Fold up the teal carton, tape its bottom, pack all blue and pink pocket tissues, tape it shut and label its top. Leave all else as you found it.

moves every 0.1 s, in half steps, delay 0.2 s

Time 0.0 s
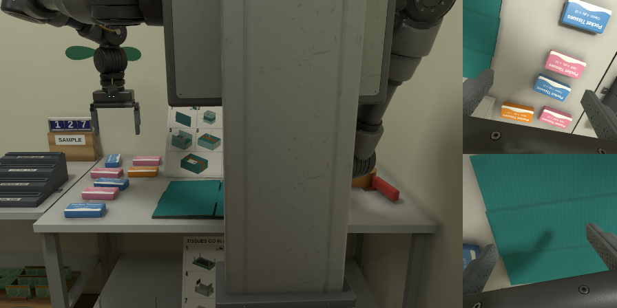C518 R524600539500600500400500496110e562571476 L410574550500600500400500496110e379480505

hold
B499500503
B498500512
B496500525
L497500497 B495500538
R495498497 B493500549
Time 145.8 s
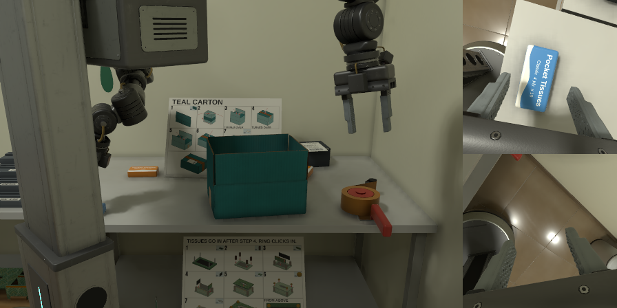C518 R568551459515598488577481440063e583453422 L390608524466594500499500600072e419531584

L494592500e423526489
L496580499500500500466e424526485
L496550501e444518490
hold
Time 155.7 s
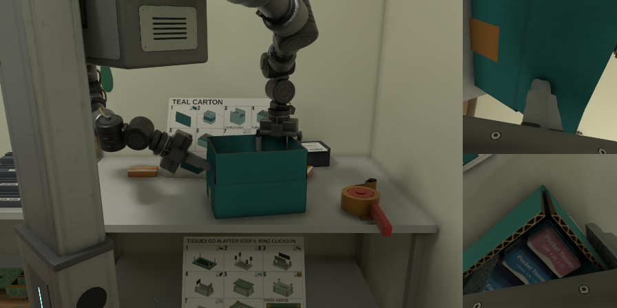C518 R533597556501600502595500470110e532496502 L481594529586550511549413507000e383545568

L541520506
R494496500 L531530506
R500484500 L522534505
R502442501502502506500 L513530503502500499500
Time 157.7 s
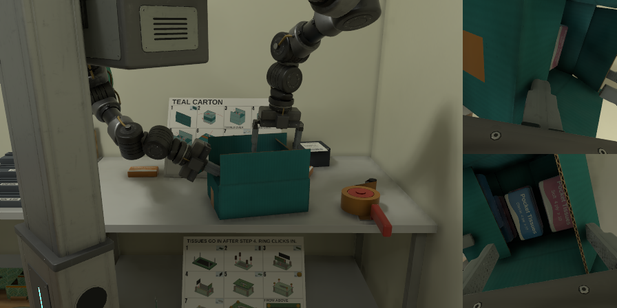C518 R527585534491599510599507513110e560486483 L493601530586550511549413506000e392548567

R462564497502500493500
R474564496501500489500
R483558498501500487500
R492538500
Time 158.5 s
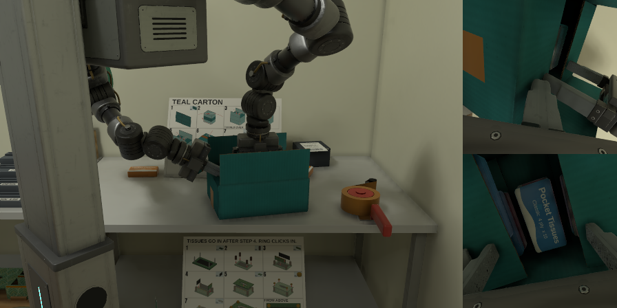C518 R514603533499599510599499512110e549498489 L493601530586550511549413506000e392548567

L474414505531524515500e492466548
L473384530542540520500e492426595
L480390559547552521500e501380630
L493404584547558521500
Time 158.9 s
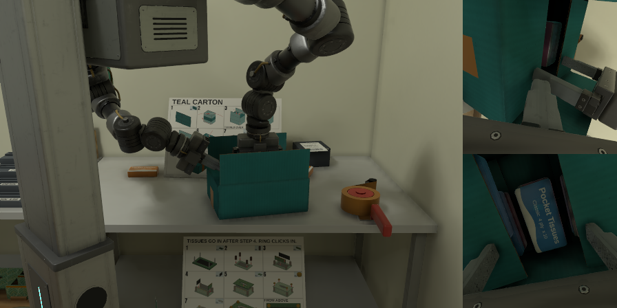C518 R514603533499599511599500512110e549498489 L490593531584553510553416495000e391545571

L499424599547558521500
L509454607539548521500
L518480609532536519500
L513502592518522514500
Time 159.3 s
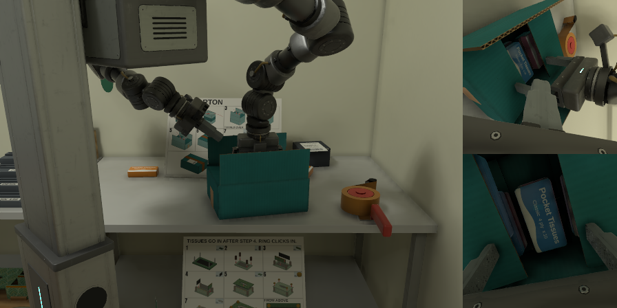C518 R514603533499599510599500512110e549498489 L489574544578562499554432451000e393518596

L502518564
L494526533
L496528509e501508498
L499526498
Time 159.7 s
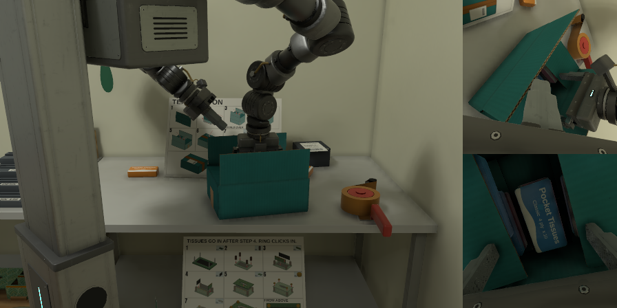C518 R514603533499599510599500512110e549498489 L491573562572569496549445433000e395500605

L502526491
L506520476
L509514456
L511522439
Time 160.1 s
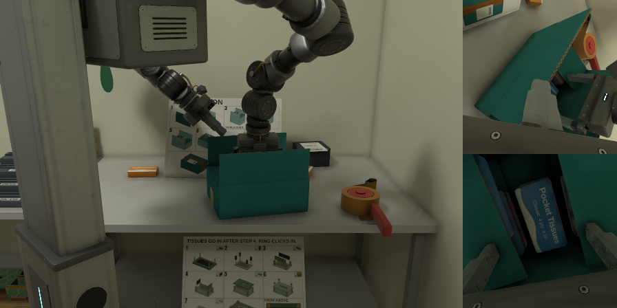C518 R514603533499599510599500512110e549498489 L490578563572569495549445433000e396502604

L514530434
L512538437499500502500
L512542441494496502500
L508544450484486502500e523550471
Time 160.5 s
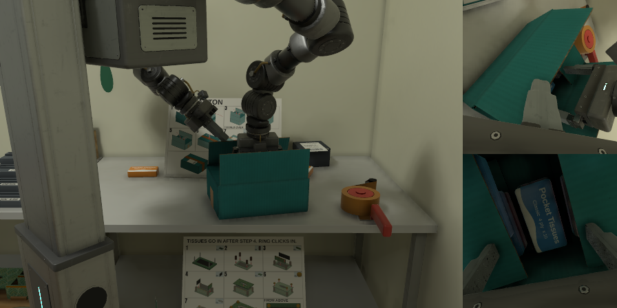C518 R514603533499599510599500512109e549498489 L492581553572569495549444433000e400509601

R501500502 L506548461471474501500e515548469
R507472502502496499500 L504550476464464503500
R516434504502492499500 L502550485457460503500
R523406502506490500500 L498548494455458503500
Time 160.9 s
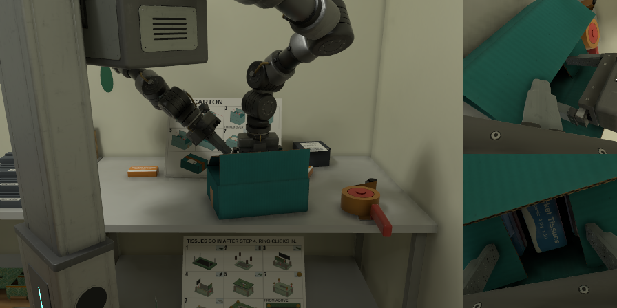C518 R514603533499599510599500512109e550498489 L494589544572569495555439443000e405519596

R522396498509492502500 L498546499455458503500
R518402491516494504500 L496536501464464505500
R514410484522496505500 L496524501474476505500
R515430469526498506500 L496514501486488504500
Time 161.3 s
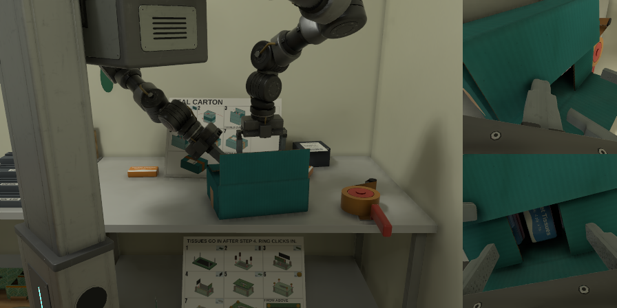C518 R517588533498599514598500517109e556487486 L495598542573569495566428479000e402526591

R514446459531500506500
R517470446533500508500
R514488436535500507500e563534368
R514500434533500508500e551548356
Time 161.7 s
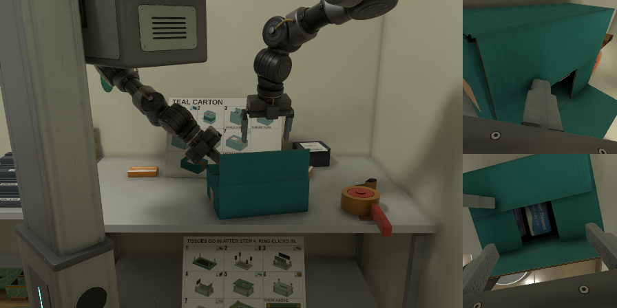C518 R520572528495595530598500519109e568480473 L495600543573568495568427495000e401527590

R512504437529500507500
R510504452522500505500
R508502469515500502500
R505500486509500502500
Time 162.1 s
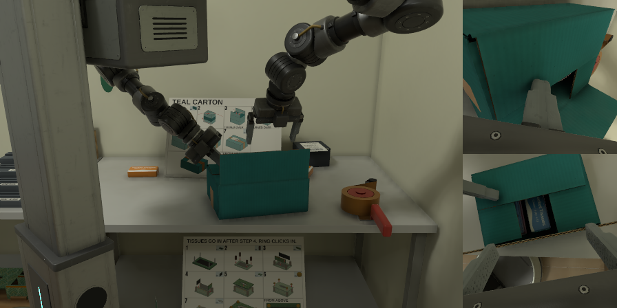C518 R522571515490586550598500519109e579487447 L495600543573568495568427495000e401527590

hold
hold
hold
hold
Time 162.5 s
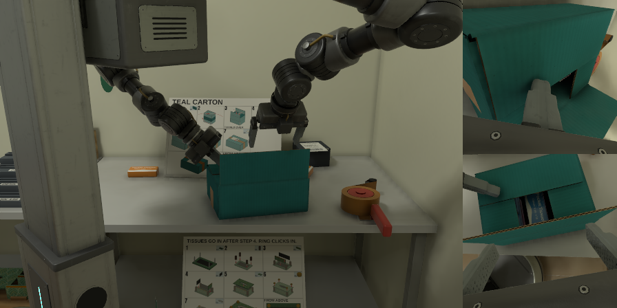C518 R523571511489582556598500519109e580492435 L495600543573568495568427495000e401528590

hold
R499550504
R498592509
R493582522
R493530543
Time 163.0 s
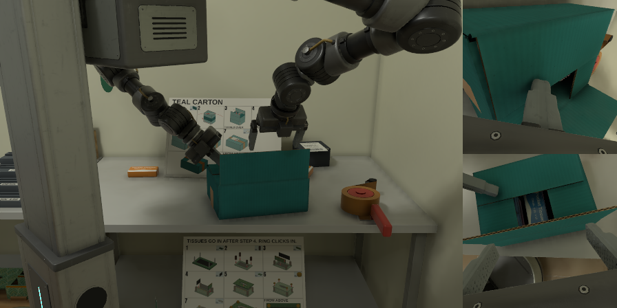C518 R523576511489582556598500519109e580494435 L495600543573568495568427495000e401528590

R488506565e487502568
R486514574
R487526576
R488536571
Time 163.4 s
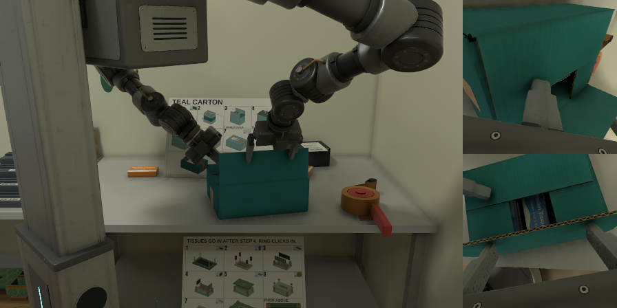C518 R521584520489582556598500519109e576502440 L495600543573568495568427495000e401528590

R490544558
R491546546
R494544533
R497540521
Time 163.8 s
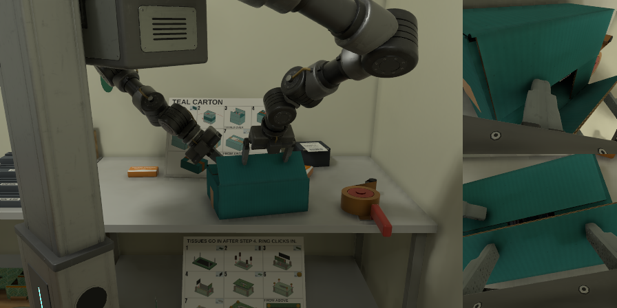C518 R519591532489582556598500519109e571506452 L495600543573568495568427495000e401528590

R497534513
R498528509
R500524506
R499520504
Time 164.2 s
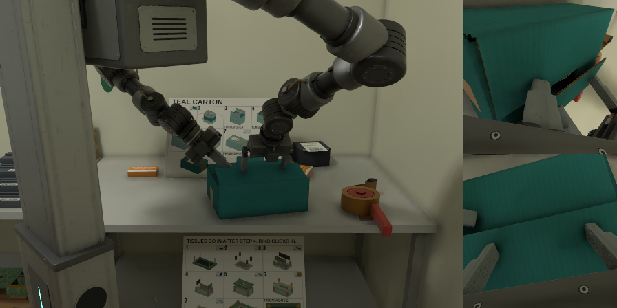C518 R519597535489582556598500519109e567511455 L495600543573568495568427495000e401528590

R501516502
R501510502
hold
hold
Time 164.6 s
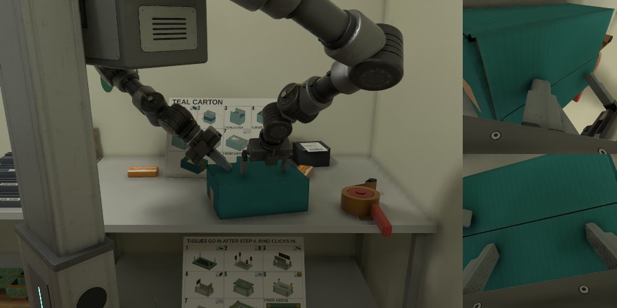C518 R518599535489582557598500519109e566513455 L495600543573568495568427495000e401528590

L496498493
L495488487
L496486476499500502500
L501494473
L504512476
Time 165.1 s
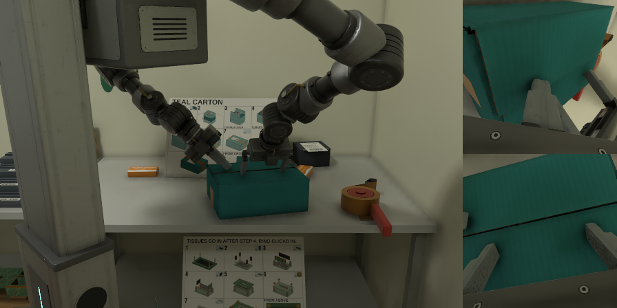C518 R518599535489582556598500519109e566513455 L494598541572569495569428495000e401528590

R504504499500500500460 L505526486e513514486
R523486486498502501460 L503524495
R548464471496504501460
R577456461496506499460 L498512499501500502500
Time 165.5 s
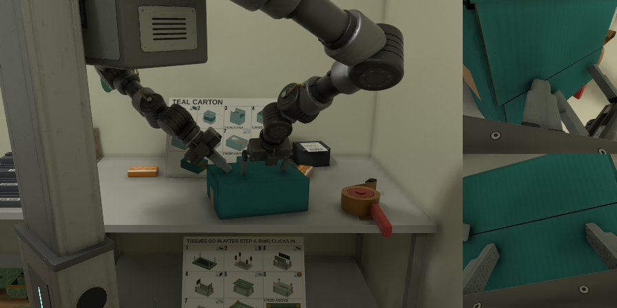C518 R519599535489582556598500519109e566513455 L495599538572569495569427496000e402530588

R596468456494508500466e542446448
R613488458492510500500e536452447
R624498460492510500500e530458447
R630508458492510500500
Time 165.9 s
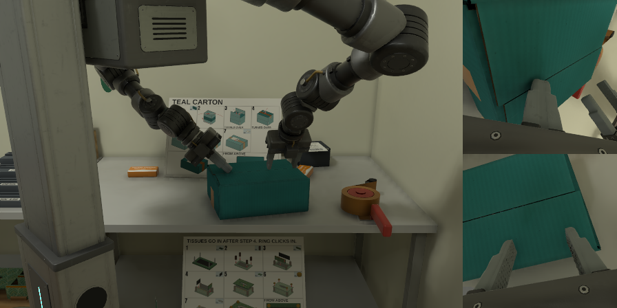C518 R531593529491583555599500516062e573505447 L495599538573568495568427496000e402530588

R632514457492510500500
R630520458492512500500
R630524458491512498500
R626532459489512499500
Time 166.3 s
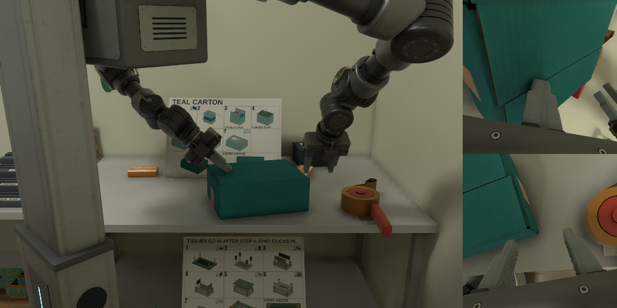C518 R559594519495587550600501508057e578498437 L495599538573568495568427496000e402530588

R622540462489514499500
R605546466491514498500
R589546471491514498500
R563534480493510498500
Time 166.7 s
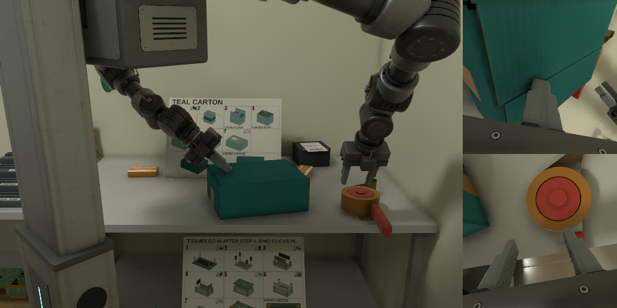C518 R583601511500590544600501499057e579497433 L495599538573568496568427496000e402530588

R540522487496508499500
R519512495
hold
hold
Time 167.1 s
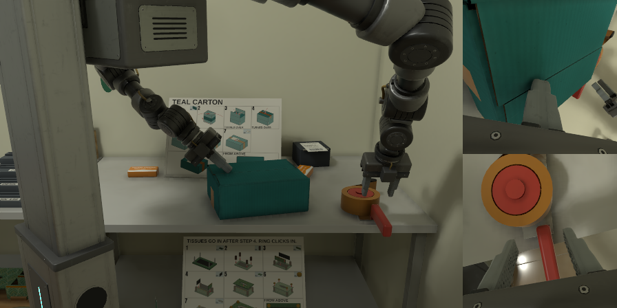C518 R594607508503591541600500493057e577501435 L495599538573568496568427496000e402530588

hold
R501526504
R500552506
R498568507
R500564508
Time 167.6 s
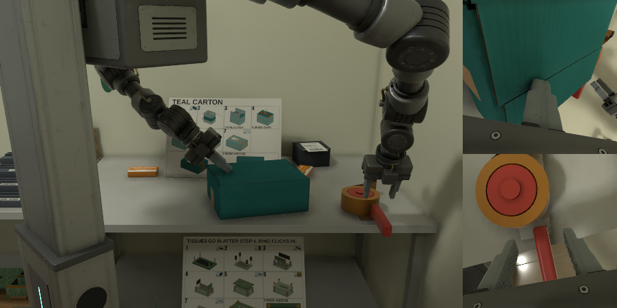C518 R595610508503591541600500492057e577502436 L495599538573568496568427496000e402530588

R502560506
R501556502500502500460
R500536500500502500460
R500516500499500498460
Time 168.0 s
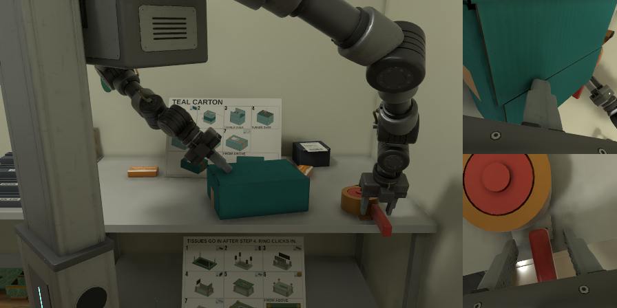C518 R594622509503591541600500492057e571512443 L495599538573568495568427496000e402530588

R501502502499500498460
R501500502500500500471
hold
hold
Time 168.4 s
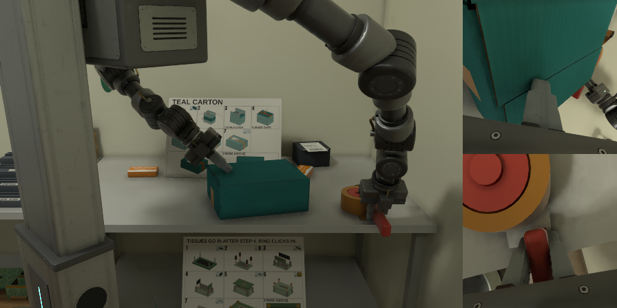C518 R594625509504591541600500492022e568515445 L495599538573568496568427496000e402530588

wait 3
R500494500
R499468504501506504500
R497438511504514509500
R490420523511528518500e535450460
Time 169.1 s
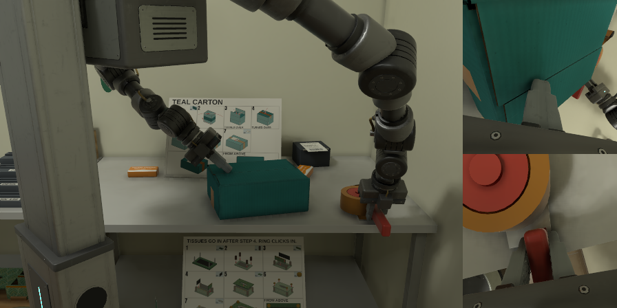C518 R594625509503592540600500492022e568515445 L495599538573568495568427496000e402530588

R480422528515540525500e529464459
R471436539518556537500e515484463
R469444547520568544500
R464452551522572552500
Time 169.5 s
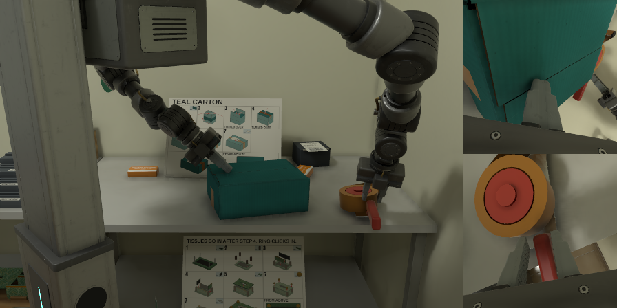C518 R592610514501589546595513472028e574507439 L495599538573568496568427496000e402530588

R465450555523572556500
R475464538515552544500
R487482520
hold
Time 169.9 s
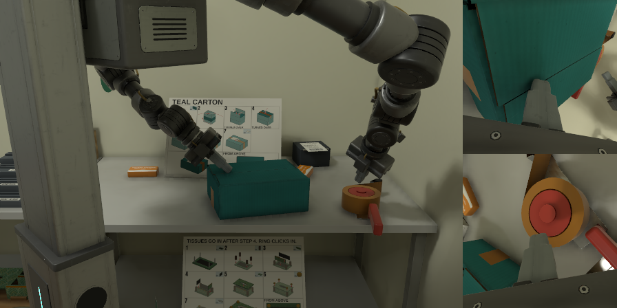C518 R585600523497581559562548437000e574509432 L495599538573568496568427496000e402530588

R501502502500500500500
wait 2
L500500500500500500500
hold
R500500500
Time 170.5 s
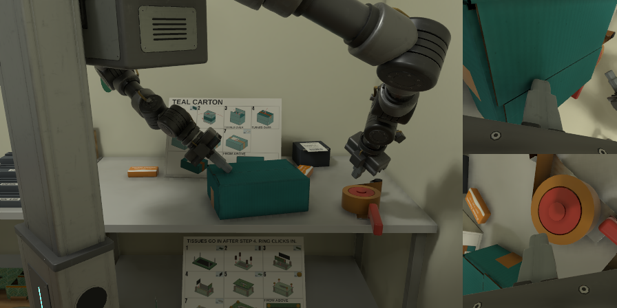C518 R584599525496580560555552435000e574510431 L495599538573568496568427496000e402530588

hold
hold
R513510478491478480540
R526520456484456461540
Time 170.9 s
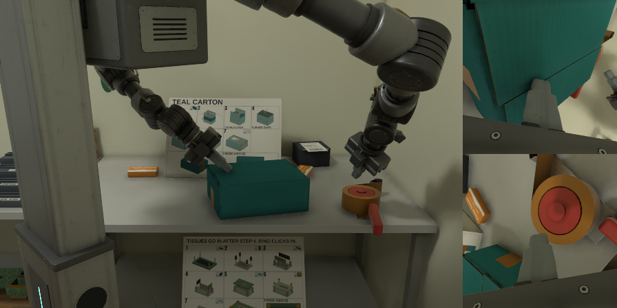C518 R584599525496580560556551435000e574510431 L495599538573568496568427496000e402530588

R535526443479442450540
R531528444477440450540
R527526454478444456530
R521522463480452464500
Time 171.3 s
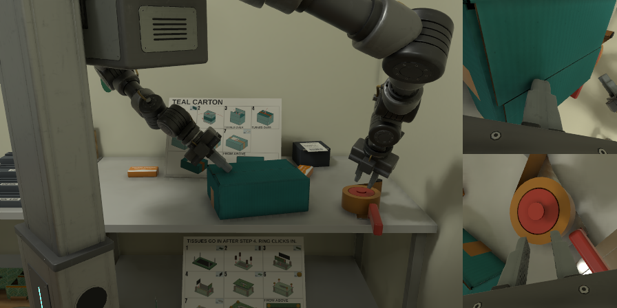C518 R588603517501586551582528450034e576507432 L495599538573568496568427496000e402530588

R516516475485466473500
R511510485489478482500
R504506493494488491500
hold
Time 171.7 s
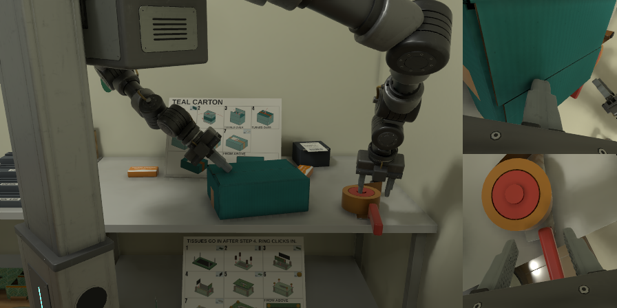C518 R592607510508591541597502476057e577503434 L495599538573568495568427496000e402530588

hold
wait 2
R501526504 L500504500
R502550506 L500506500
R500568506 L500506500501500502500
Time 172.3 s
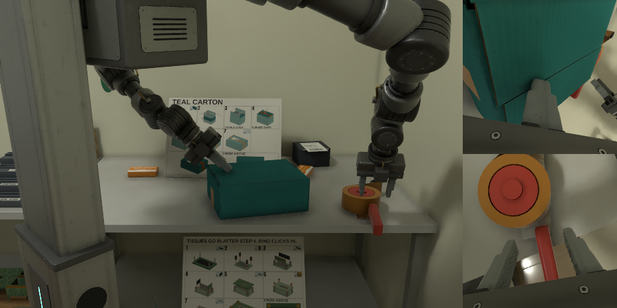C518 R593607509509591540598500479057e577503435 L495599538573568496568427496000e402530588

R502564506
R501562504 L500506500
R501554502500500500460
R500534500500500500460 L500508500501500502500
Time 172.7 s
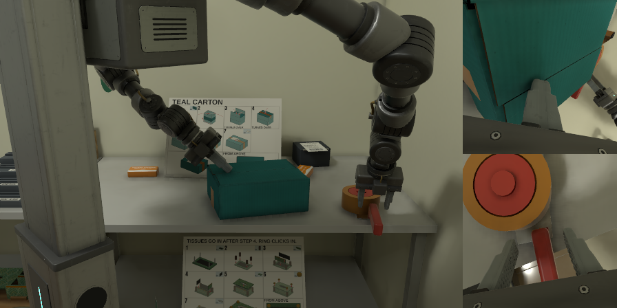C518 R593616510509591540598500479057e572510440 L495599538573568496568427496000e402530588

R500514500500500500460
R502502499502500499460 L502510499
R500502500500500500461
L502510499499500504500
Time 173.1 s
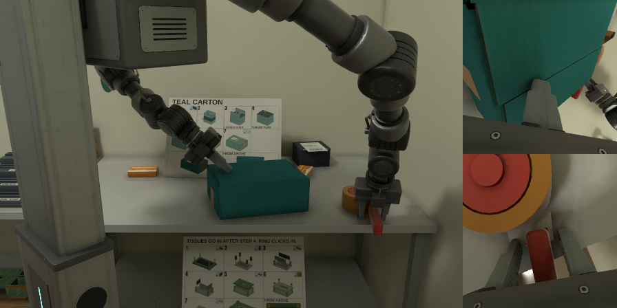C518 R593625511508591540598500479039e568516444 L495599538573568496568427496000e402530588

hold
L500512500
R499496502 L500512500501502502500
R497466505501506504500
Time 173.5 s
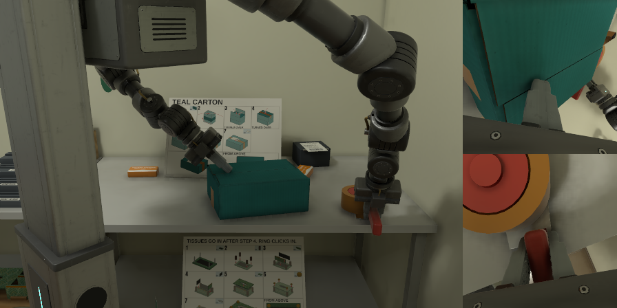C518 R593625511509591540598500479022e568516444 L495599538572569496569428496000e403530588

R493434512507516511500
R490414525515532519500
R478418535520546530500
R469426547525560541500
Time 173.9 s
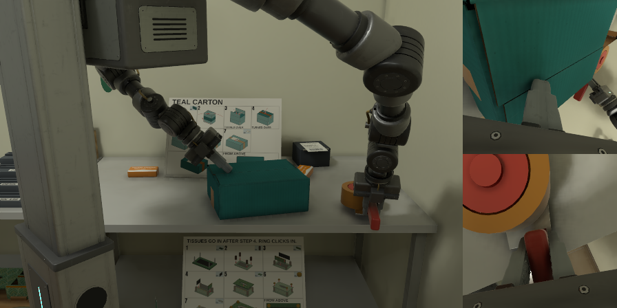C518 R592622511508592539597501476022e571512441 L495599538572569495569428496000e403530588

R463436555528570551500
R462440560530574558500e497514474
R464442559529574563500e494518477
R464440559527572565500e491522480
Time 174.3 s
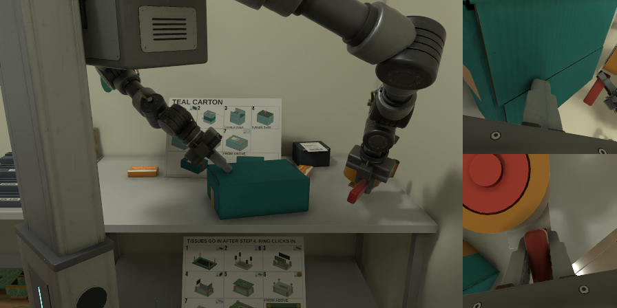C518 R586605519504586551576531443022e574510434 L495599538572569495569428496000e403530588

R461442558526570568500e487530481
R462440560524568570500e484530486
R464440559524564574500e483532490
R464438559522562577500e481534497
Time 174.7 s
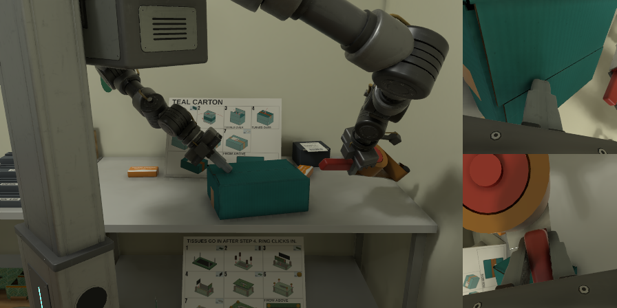C518 R579594531497576565520564426022e572514430 L495599538572569495569428496000e403530588

R465440557521558579500e479534499
R465440557517554580500
R467440556517550582500
R465442555515546583500
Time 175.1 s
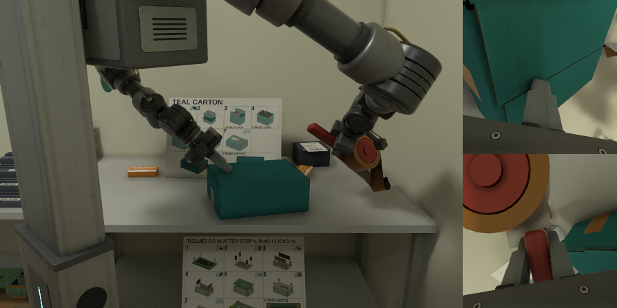C518 R572583542491563577454566440022e568520429 L495599538572569495569428496000e403530588

R463448549512542579500
R461462539509532566500
R462478529507524550500
R471492516506514531500
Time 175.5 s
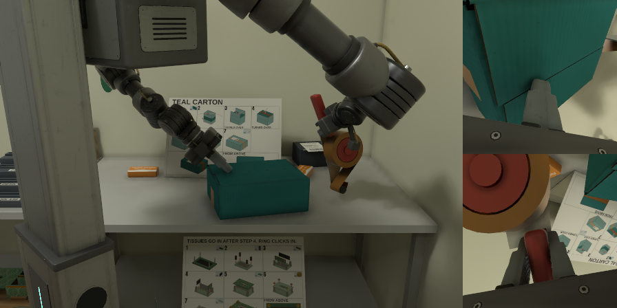C518 R565572552485548586410530467022e563527432 L495599538572569495569428496000e403530588

R482494509505508517500
R493496504502504508500
hold
hold
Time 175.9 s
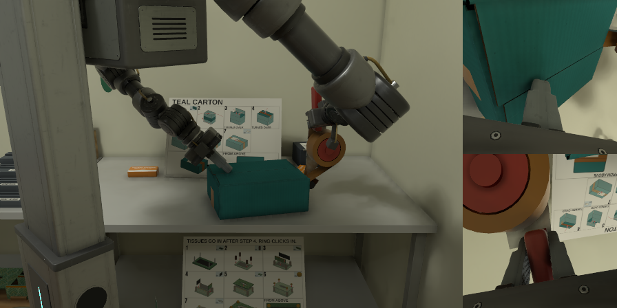C518 R558569556484541590402506479022e558532433 L495599538572569495569428496000e403530588

hold
hold
hold
R502502499
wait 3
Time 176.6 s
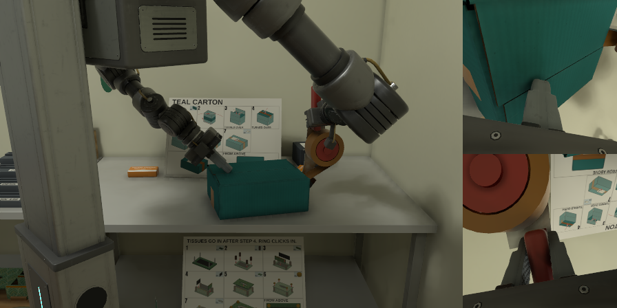C518 R558569556484541590402505480022e558533433 L495599538572569495569428496000e403530588

R484498496
R467498494
R461500492
R469498494
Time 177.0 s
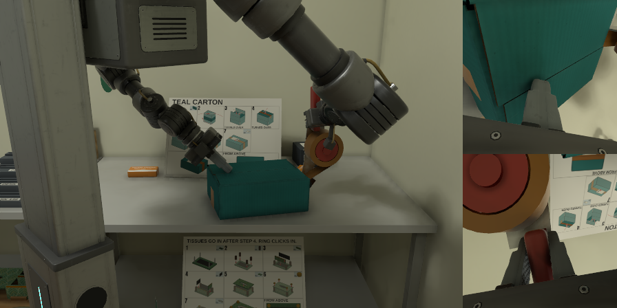C518 R556569556484541590402505480022e558533432 L495599538572569495569428496000e403530588

R480498495
R485494498
R492476500
R494458500
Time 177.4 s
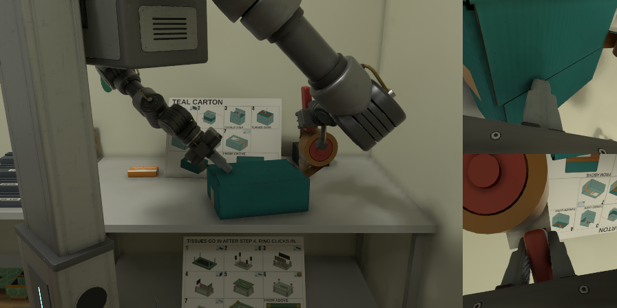C518 R552568555485540590402509480022e556535430 L495599538572569495569428496000e403530588

R494444500499500504500
R491444498501500502500
R481450497503498495500
R467460494503498489500
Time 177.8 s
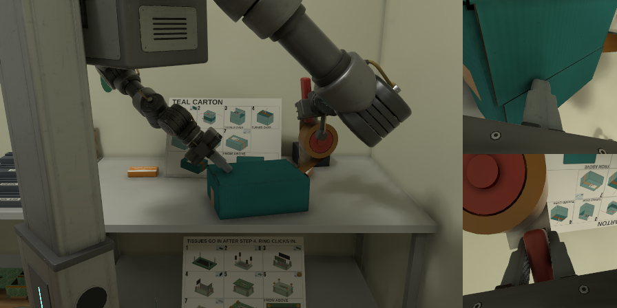C518 R551561555486541590402509481022e558533429 L495599538572569495569428496000e403530588

R446476489505500480500
R424490487506500474500e477526483
R402504482506500469500e461542483
R387510478505500472500
